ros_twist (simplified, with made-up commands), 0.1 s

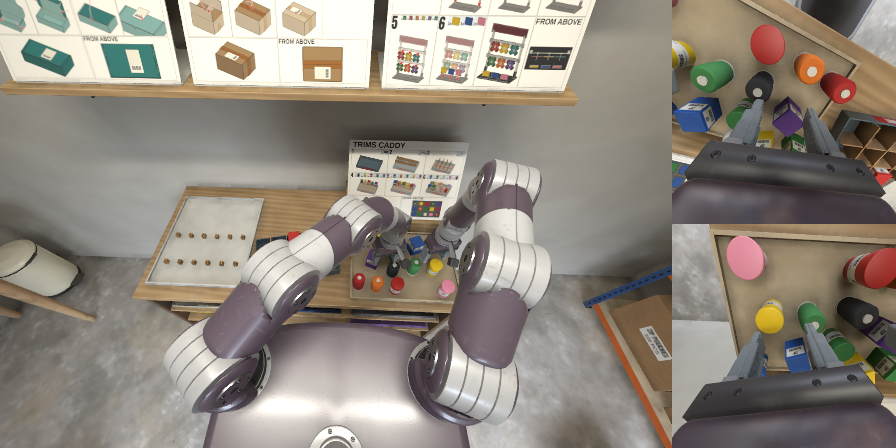R 453 -322 937, 0 0 -100, -22 98 0, 57. L 434 -151 940, 0 1 -100, -22 97 1, 57. Base. Camera 16 -5 1755, 56 3 -82, 4 -100 0

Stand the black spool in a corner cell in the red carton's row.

right_twist: {linear: {x: -0.003, y: 0.002, z: 0.002}, angular: {x: 0.00, y: 0.00, z: 0.00}}
right_gripper: {position: 0.057}
left_twist: {linear: {x: 0.000, y: 0.000, z: 0.000}, angular: {x: 0.00, y: 0.00, z: 0.00}}
left_gripper: {position: 0.057}
cmd_vel: {linear: {x: -0.003, y: -0.105}, angular: {z: 0.01}}
